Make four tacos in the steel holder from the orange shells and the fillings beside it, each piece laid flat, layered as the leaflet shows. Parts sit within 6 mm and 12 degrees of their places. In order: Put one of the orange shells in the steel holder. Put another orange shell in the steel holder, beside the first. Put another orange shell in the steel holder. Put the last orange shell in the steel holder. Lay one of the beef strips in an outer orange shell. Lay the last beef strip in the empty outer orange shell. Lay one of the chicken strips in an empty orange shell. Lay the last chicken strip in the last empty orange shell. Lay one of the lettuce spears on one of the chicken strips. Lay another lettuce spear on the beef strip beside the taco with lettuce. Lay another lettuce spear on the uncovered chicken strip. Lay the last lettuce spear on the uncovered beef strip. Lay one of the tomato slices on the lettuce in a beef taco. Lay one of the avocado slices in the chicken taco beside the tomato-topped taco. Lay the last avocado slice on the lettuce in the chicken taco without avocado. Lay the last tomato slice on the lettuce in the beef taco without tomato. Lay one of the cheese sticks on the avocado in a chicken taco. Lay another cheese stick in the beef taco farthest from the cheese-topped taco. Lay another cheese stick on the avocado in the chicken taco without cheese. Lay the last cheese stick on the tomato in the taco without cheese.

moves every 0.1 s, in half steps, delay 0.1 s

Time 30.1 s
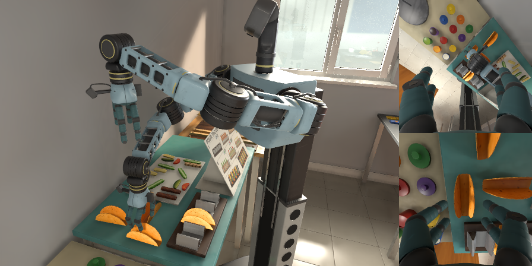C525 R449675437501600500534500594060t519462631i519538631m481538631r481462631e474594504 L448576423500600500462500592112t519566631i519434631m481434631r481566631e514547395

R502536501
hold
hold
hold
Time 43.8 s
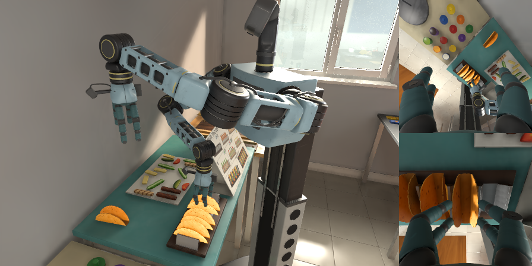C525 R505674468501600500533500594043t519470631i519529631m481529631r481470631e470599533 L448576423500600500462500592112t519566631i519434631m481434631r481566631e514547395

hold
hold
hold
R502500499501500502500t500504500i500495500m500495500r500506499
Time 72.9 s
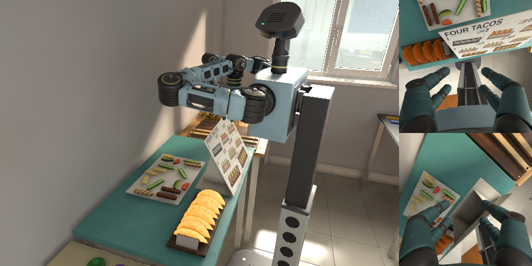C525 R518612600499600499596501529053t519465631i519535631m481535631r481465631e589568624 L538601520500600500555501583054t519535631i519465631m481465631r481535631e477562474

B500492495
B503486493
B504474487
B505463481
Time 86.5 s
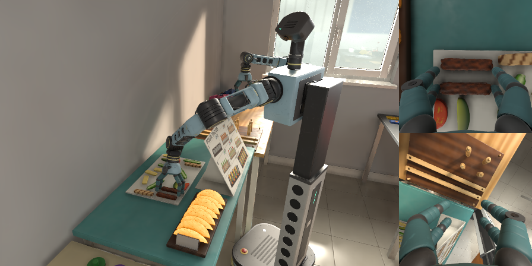C525 R573619667500600500600500507053t519465631i519535631m481535631r481465631e648576675 L467689504489594468406500533092t519555632i519447632m481443632r481558631e512586480

L501436498
L503404495
L511386479
L519384454
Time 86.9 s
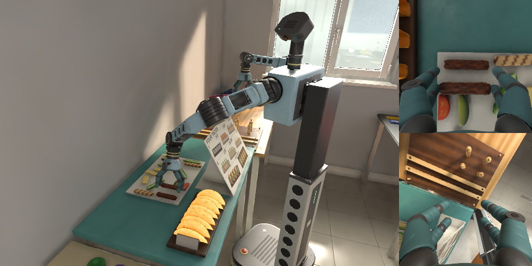C525 R573619666500600500600500507053t519465631i519535631m481535631r481465631e649576675 L467679503489594468406500533092t519555632i519447632m481443632r481557632e516580475

L531412422
L541446393501500498500
L548476374e578446448
L550494366e576450456
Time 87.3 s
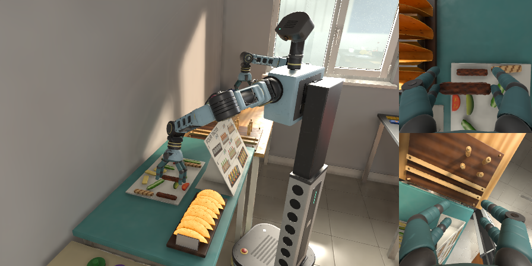C525 R573619666500600500600500507053t519465631i519535631m481535631r481465631e648576675 L471667491489594468406500533092t519555632i519447632m481443632r481557632e527571466

L551500364503500499500e573460463
L551504364
L552504363
L554506364
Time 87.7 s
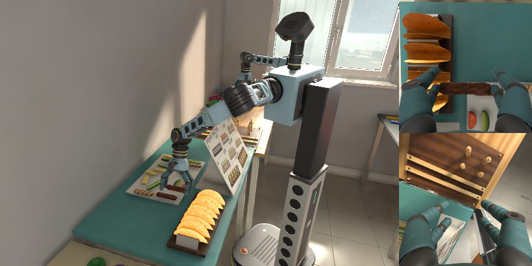C525 R573619666500600500600500507053t519465631i519535631m481535631r481465631e648576675 L478667471489595469406500534092t519555632i519447632m481443632r481557632e538565460

L554506364501500498500
L552504363e549480487
L550504366
L548504374502500501500
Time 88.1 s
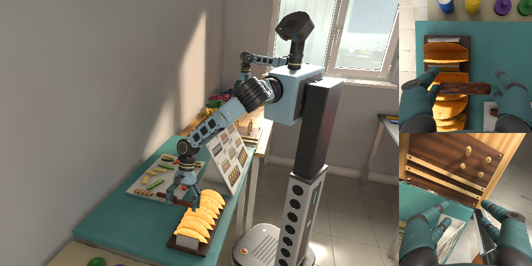C525 R573619666500600500600500507053t519465631i519535631m481535631r481465631e648576675 L486668449490595470406501534092t519555632i519447632m481443632r481557632e546561458

L540504399
L531502426
L519500458
L510498480
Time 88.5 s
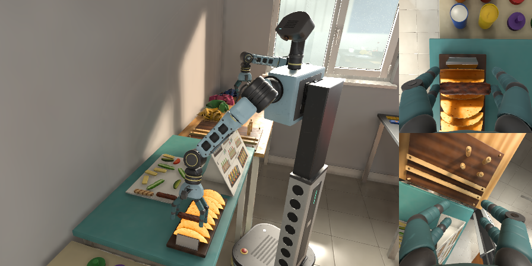C525 R573619666500600500600500507053t519465631i519535631m481535631r481465631e648576675 L492669434490595471406500534092t519555632i519447632m481443632r481557632e549560457

hold
hold
L503498499
hold
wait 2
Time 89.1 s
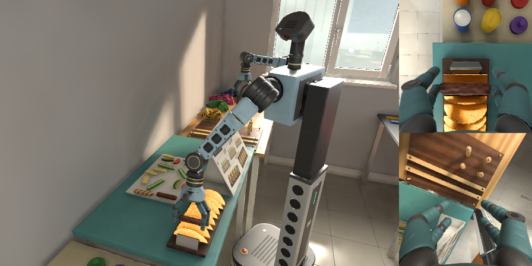C525 R573619666500600500600500507053t519465631i519535631m481535631r481465631e648576675 L492669432490595471406500534092t519555632i519447632m481443632r481557632e549560457

L501512498
L501528498
L499552497e473536500
L499566497500502500500
L498570499
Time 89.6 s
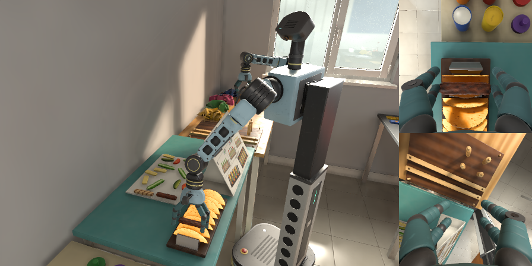C525 R573619666500600500600500507053t519465631i519535631m481535631r481465631e648576675 L492674432490595471406500534092t519555632i519447632m481443632r481557632e546564457

L501564498
L503552499
L504538500
L504524502
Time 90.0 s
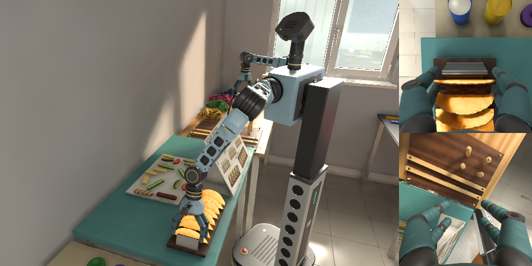C525 R573619666500600500600500507053t519465631i519535631m481535631r481465631e648576675 L492684432489595471406500535092t519555632i519447632m481443632r481557632e540570459

hold
hold
hold
hold
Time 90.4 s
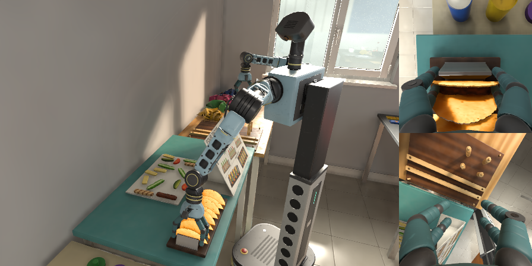C525 R573619666500600500600500507053t519465631i519535631m481535631r481465631e648576675 L492687432489595471406500535092t519555632i519447632m481443632r481557632e539571459

hold
hold
L504500500
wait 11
Lt500501500i500499500m500502501r500497501
Lt500504499i500495499m500498500r500501500
Lt500507499i500492499m500495500r500505500
Lt500507499i500491499m500494499r500506499
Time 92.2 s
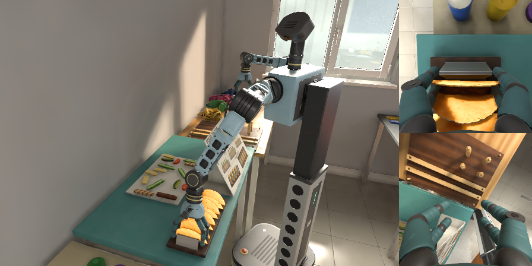C525 R573619666500600500600500507053t519465631i519535631m481535631r481465631e648576675 L492687432489595471406500535099t519559632i519443632m481441632r481558632e539571459

Lr500506499
L502498501
L502490501m500499500r500501500
L502476501
